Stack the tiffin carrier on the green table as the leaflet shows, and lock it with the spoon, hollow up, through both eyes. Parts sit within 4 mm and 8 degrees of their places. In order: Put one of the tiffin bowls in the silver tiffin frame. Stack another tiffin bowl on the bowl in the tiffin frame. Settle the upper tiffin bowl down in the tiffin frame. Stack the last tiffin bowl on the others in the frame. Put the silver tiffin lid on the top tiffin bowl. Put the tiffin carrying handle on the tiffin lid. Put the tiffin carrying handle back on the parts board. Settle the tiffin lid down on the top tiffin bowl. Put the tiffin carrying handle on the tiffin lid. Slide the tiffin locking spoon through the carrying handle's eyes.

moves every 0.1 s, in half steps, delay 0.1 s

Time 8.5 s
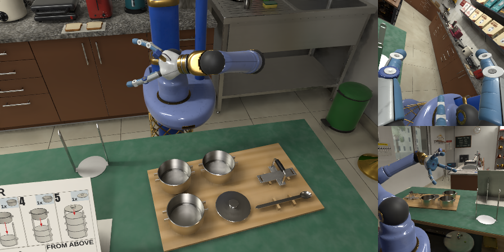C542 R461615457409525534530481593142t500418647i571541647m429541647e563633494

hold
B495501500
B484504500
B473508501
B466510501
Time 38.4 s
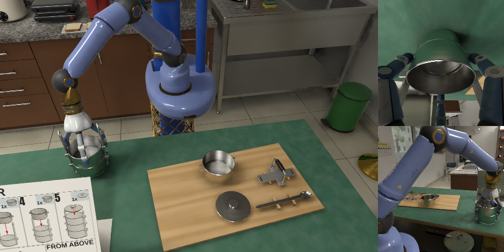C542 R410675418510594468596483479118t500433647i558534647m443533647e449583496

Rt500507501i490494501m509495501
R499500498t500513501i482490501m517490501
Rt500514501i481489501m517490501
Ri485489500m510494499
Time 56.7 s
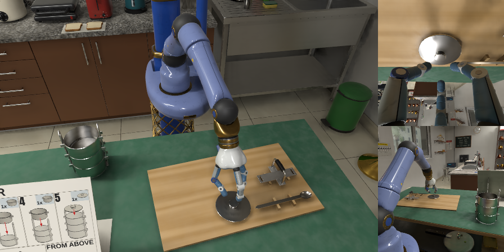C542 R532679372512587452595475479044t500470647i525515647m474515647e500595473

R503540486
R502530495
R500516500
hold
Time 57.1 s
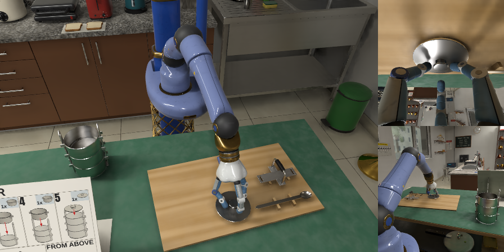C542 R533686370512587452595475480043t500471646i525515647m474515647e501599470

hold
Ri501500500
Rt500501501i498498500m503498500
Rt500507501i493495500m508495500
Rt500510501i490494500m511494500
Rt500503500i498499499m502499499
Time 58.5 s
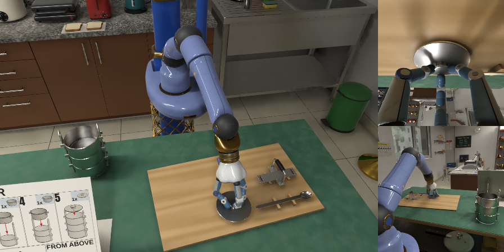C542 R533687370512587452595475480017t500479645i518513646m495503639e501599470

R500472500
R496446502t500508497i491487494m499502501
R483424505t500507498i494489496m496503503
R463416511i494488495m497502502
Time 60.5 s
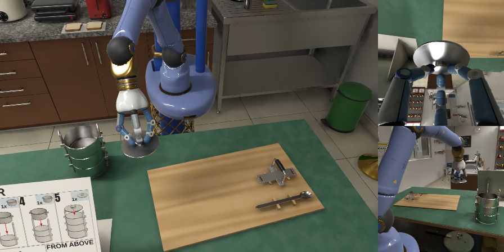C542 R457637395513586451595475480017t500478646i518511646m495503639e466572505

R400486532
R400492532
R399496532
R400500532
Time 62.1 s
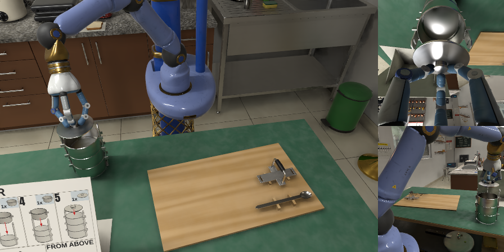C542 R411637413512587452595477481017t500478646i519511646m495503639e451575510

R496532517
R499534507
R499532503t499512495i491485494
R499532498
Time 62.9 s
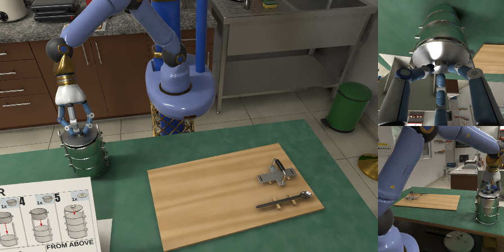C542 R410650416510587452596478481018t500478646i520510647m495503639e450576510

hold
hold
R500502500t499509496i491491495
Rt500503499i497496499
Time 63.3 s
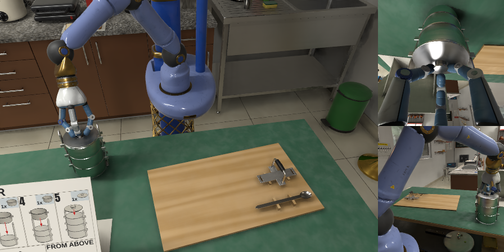C542 R410651416511587452596478481018t500478646i520510646m495503639e450576510

Rt500499500i501500500
Ri502500500m499501500
Rt500498500i503500500m498501500
Rt500498500i503500500m497502501
Rt500494500i506502500m492505502
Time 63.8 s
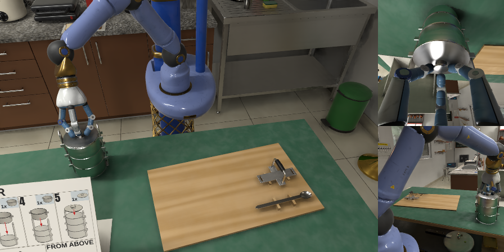C542 R410651416510587452596478481021t500476646i521512646m494504639e450576510

Rt500493500m486508504
Rt500493500i506503500m486508505
Rt500494501i506503501m488506505
Rt500495501m493504503
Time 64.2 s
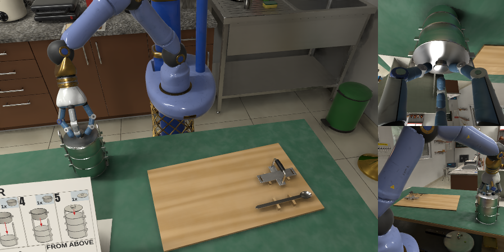C542 R410651416510587452596478481037t500470645i524514646m481511644e450576510

Rt500498501i501500501
Rt500504499i493496498m506497498
Rt500510497i487492495m512493495
R500502500t500512496i485491493m515491493
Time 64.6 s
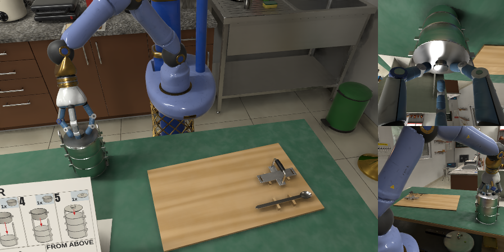C542 R410651417510587452596478481037t500471645i522513645m479512645e450576510

Rt500510497i488493495m512493495
Rt500505500i495495499m503498500
R500482500t500502500i499497500m498501502
R500456500t500499500i501499500m495503502
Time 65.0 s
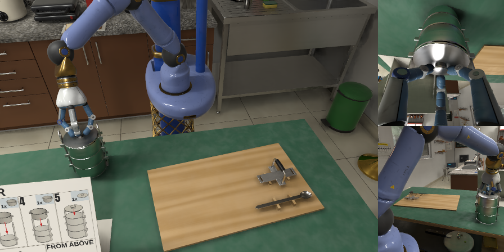C542 R410651417510587452596478481022t500476645i517513644m491505641e450576511

R509430501498498501500t500498499i502500499m495503501
R523414499499496503500
R553428497496490506500
R585462496493484509500i503501501m494503502
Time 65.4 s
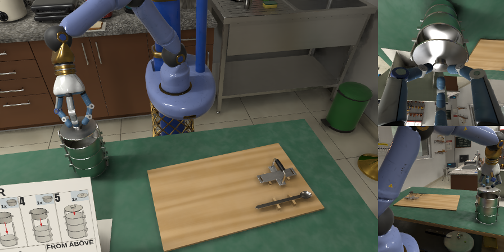C542 R414635416510587451596480483028t500473644i519513644m486508642e456572513

R602490495494482511500t500499501i505502502m492505503
R609502495492482512500t500498502i505502502m491505503
R609506495492482512500t500498502i504501502m493504503
R610506497494482511500t500498501i503501501m495503502
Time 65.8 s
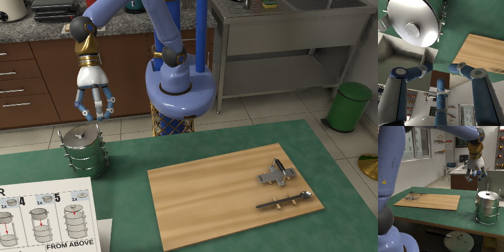C542 R436633415509584447599488497038t500472646i523514645m478513645e469567520

R609508495495482509500
R607512496495484509500
R607516496497488508500
R607516496498488505500
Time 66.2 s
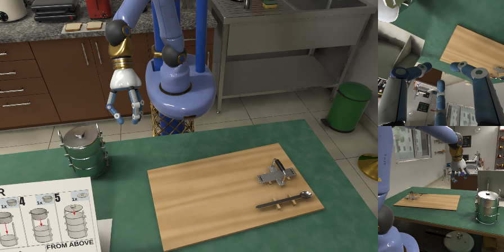C542 R460636413509583445599496510043t500470646i525515646m475515646e478564524

R605518496498490505500
R605522496500492504500
R604524495501494502500
R604528495501494502500
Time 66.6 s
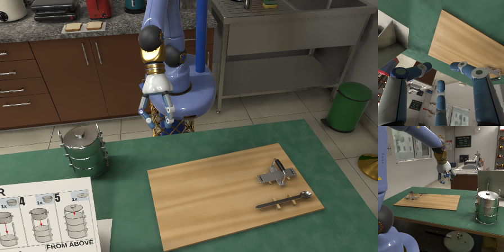C542 R484640412509583445599500516043t500470646i525515646m475515646e482564524

R604528495503496501500
R606528494
R604528495502498499500
R602530495502496499500
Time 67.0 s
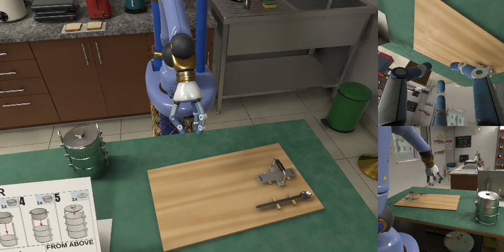C542 R507646410510584446598500519043t500470646i525515646m475515646e483566517

R602530495502496499500
R604530495502498499500
R604530495502498499500
R602528495502496499500
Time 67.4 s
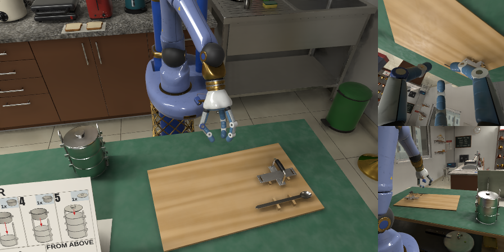C542 R530653409511585448598500521043t500470646i525515646m475515646e489569506

R602528495
R602528495502498499500e541530448
R604530495502496499500
R602530494502496499500
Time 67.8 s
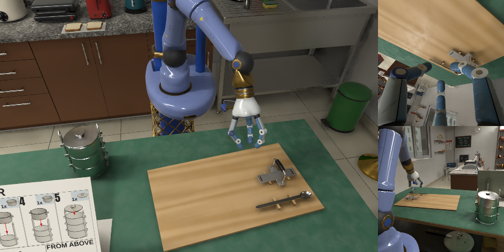C542 R553660408512586450597500523043t500470646i525515646m475515646e498576495

R592524496
R575520496500498500500
R549514498
R530508498
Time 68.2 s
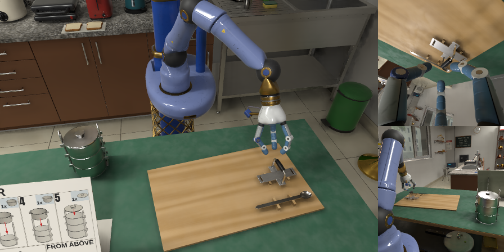C542 R571665407512587452597500525043t500470646i525515646m475515646e508583488

R513502501
hold
R500500500
hold
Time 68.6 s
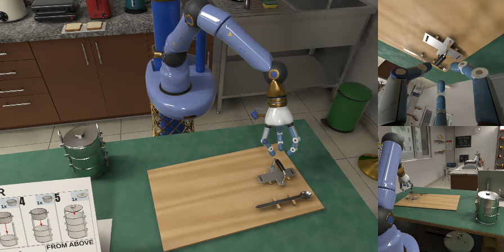C542 R574666406513586451597500525043t500470646i525515646m475515646e509584488

hold
R501506493
R506518482
R509530476502502499500
R509538476
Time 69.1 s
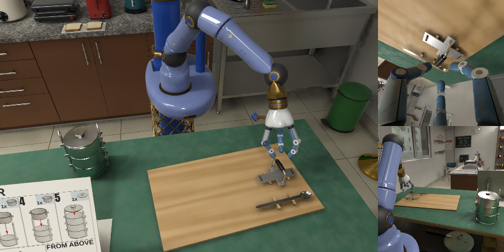C542 R575669404513586451597500525043t500470646i525515646m475515646e511587485

R506538482500502500500
R501530493
R500518500
hold
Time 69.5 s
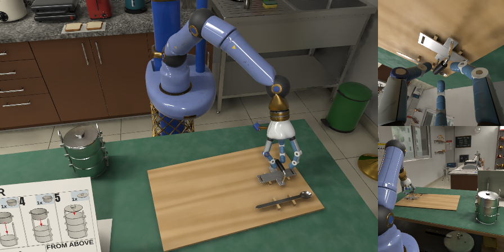C542 R576676401512587452597500524043t500470646i525515646m475515646e513590482

R500502500
R500500500
hold
Rt500504500i497498500m504498500
hold
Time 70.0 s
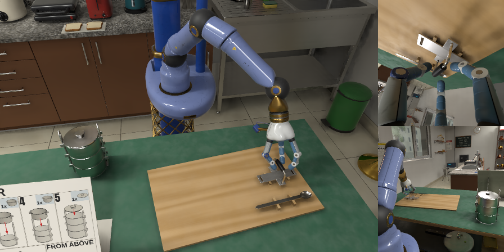C542 R576677401512587452597500524042t500471646i525515646m475515647e513590482

Ri497498500m504498500
Rt500504500i496498500m504497500
Rt500504500i497498500m504497500
Ri496498500m504497500
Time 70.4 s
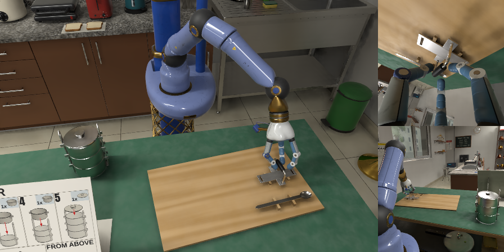C542 R576677401512587452597500524032t500476646i521512646m480511647e513590482

Rt500504500i496498500m504498500
Rt500504500i496498500m504498500
Rt500499500i496498500m504498500
Ri496498500m504498500
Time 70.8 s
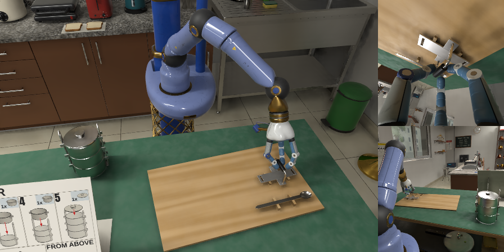C542 R576677401512587452597500524023t500480646i517510646m484509647e513590482

Ri496497500m504498500
Ri496497500m504497500
Ri496497500m505497500
Ri496497500m505497500
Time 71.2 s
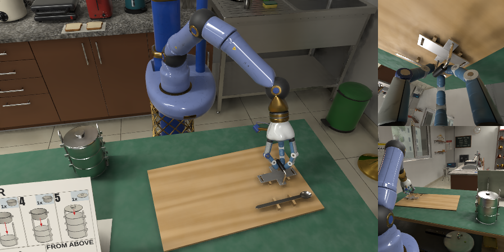C542 R576677401512587452597500524018t500477646i513507647m488507647e513590482

Ri496497500m505497499
Ri496497500m501500499
Ri495497499
Rt500504499i495497497m505497497
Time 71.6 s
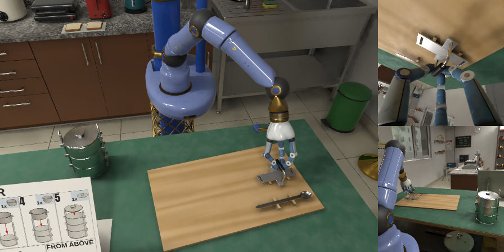C542 R576677401512587452597500524014t500476646i509505647m491506646e513590482

Rt500510496i489493492m513492493
Rt500516493i483489487m519488487
Rt500517493
Rm516490489
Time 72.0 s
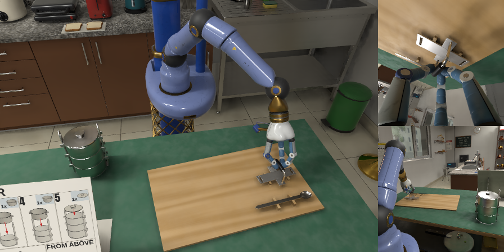C542 R576677401512587452597500524008t500478646i507504645m495504645e513590482

Rt500516493
Rm515489489
Ri484489489
R500482500
R498454501
R479432502
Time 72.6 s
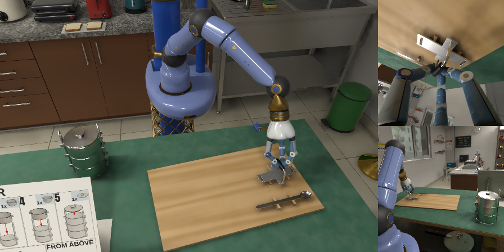C542 R576672401512587452597500524008t500478646i507504645m495504645e512589483

R451422503
R425432504i485488488
R407452507
R399464508
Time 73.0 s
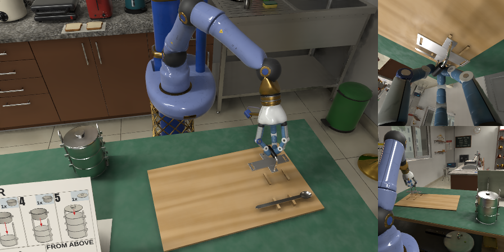C542 R561658402512586451597500524008t500478646i507504645m495504645e501580490

R395466508
R392466507t500516492i486488489m514488489
R395466508
R395466508
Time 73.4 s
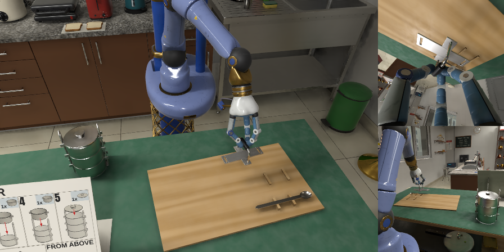C542 R538651404512586451597499524008t500478646i507504645m495503645e489572500

R395466508
R394466506
R394466506
R395466508500502500500
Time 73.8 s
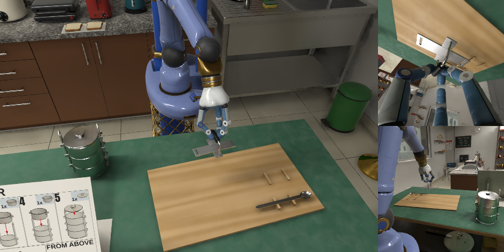C542 R515644406512587451597499524008t500478646i507503645m496503645e482568511

R397466507i486488489m513488489
R397466507
R397466507
R395468508
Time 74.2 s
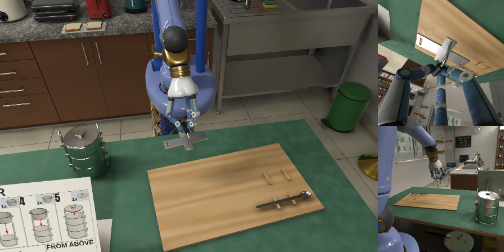C542 R492636408512586451597499523008t500478646i507503645m495503645e479566518

R394470506i487488489m512487490
R394474506
R393478509
R392480507e467506499
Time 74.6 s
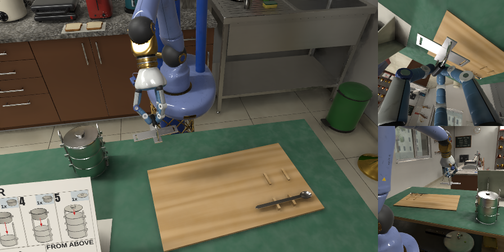C542 R469630410512587451597499523008t500477646i507503645m495503645e475565520

R390484508
R390488508
R393492509i488488490
R390496508500502500500
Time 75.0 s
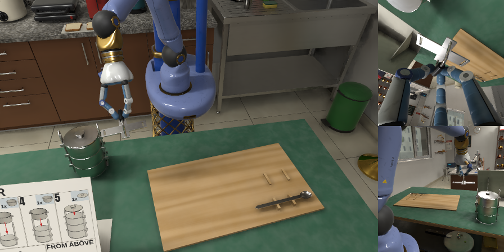C542 R445628412512587452597499523008t500477646i507503645m495503645e466568518

R390500508
R395502508
R401502507
R418500507t500518492i488488491m511487491
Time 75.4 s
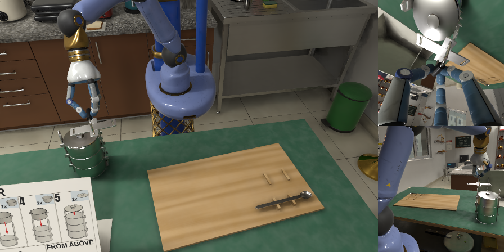C542 R421628414512587452597499522008t500477646i507503645m496503645e454572515

R441500505
R468500503498500501500
R489500500
hold
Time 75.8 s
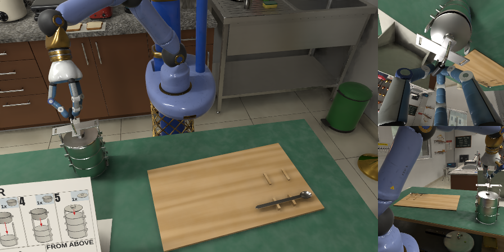C542 R413628415512587451597499523008t500477646i507503646m496502645e450575514

hold
R499500503
R496506517500502500500
R495512528500504500500m509487491
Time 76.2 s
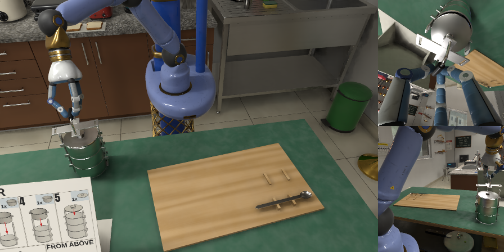C542 R413629416512587451598499522008t500477646i507503646m496502645e450574515

R497512523
R499512509502500499500
R498512501
R500514500
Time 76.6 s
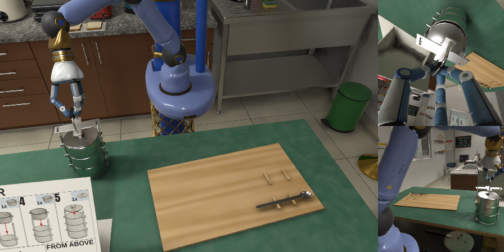C542 R412632419512587452598499521008t500477646i507503646m496502645e451573516

R501516502
R500518500t501518491i489488491
R500518500
R500518500
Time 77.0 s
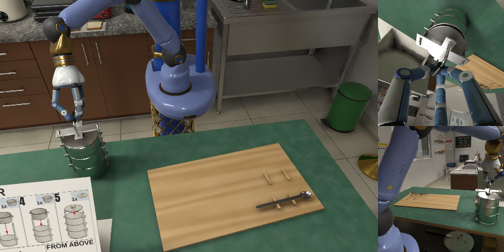C542 R412636419512587452598499521008t500477646i507502646m496502645e451574516

R500510500
R500504500
Rm508487492
R502504499
Rt501516493i489490492m508489493
Rt501509497i499496498m499494499
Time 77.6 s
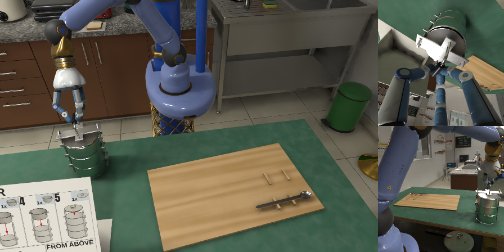C542 R412637420511587451598499521008t500477646i507502646m495502645e451574517

Rt500485505i521509507m475510508
Rt500461506i542524508m453526508
Rt500450502i554533503m444534503
Rt500461498i541527498m459528497
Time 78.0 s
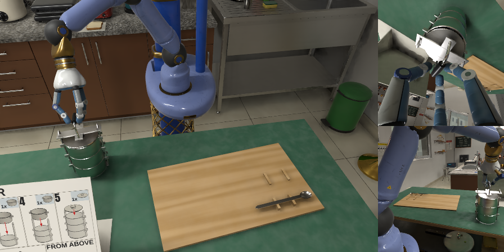C542 R412638420512587452598499521064t500453652i532515654m467516654e451574516

Rt500476495i527518494m473518493
Rt500488496i516510494m485510494
Rt500493498i509506496
Rt500496498
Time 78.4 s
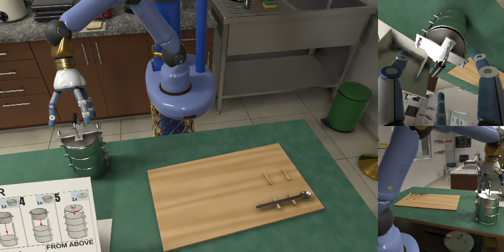C542 R412638420512587452598499521142t500420647i568539648m432539648e451574516

Rm498501500
Rm499500500
Rt500499500
hold
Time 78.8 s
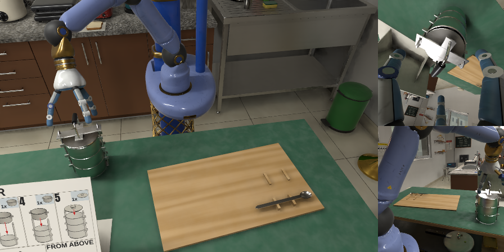C542 R412638420512587452598499521142t500417646i571541647m429541647e451574516

Rt500501501
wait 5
Rt500501500i499500500m501499500
Rt500505500i496498500m505497500
hold
Ri496498500m504498500
Rt500503500i497498500m504498500
Rt500503500i497498500m504498500
Rt500503500i497498500m504498500
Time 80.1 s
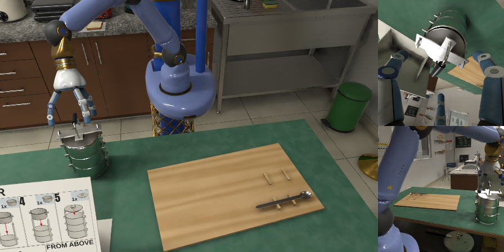C542 R412638420512587452598499521134t500424647i565538647m436537647e451574516

Rt500503500i497498500m504498500
Rt500503500i497498500m504498500
Rt500503500i497498500m504498500
Rt500503500i497498500m504498500
Rt500503500i497498500m504498500
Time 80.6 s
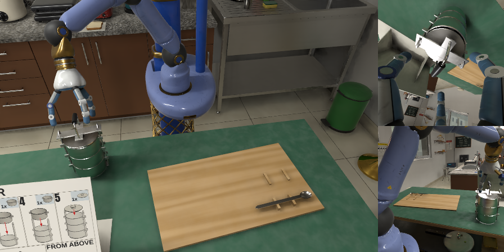C542 R412638420512587452598499521123t500429647i560535647m442534647e451574516

Rt500503500i497498500m504498500
Rt500503500i497498500m504498500
Rt500503500i497498500m504497500
Rt500503500i497498500m504497500
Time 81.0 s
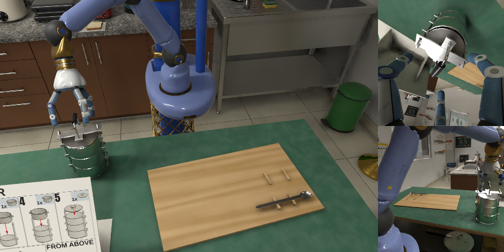C542 R412638420512587452598499521114t500433647i557532647m446531647e451574516

Rt500503500i497498500m504497500
Rt500504500i497498500m504498500
Rt500504500i497498500m504498500
Rt500504500i497498500m504498500
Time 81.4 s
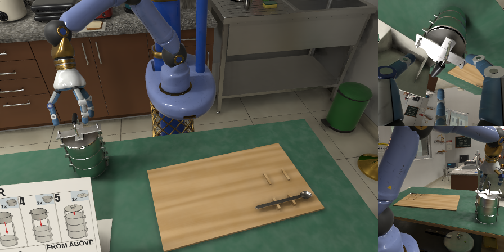C542 R412638420512587452598499521105t500437647i553530647m451528647e451574516

Rt500504500i497498500m504498500
Ri496498500m504498500
Rt500504500i496498500m504497500
Ri496498500m504497500
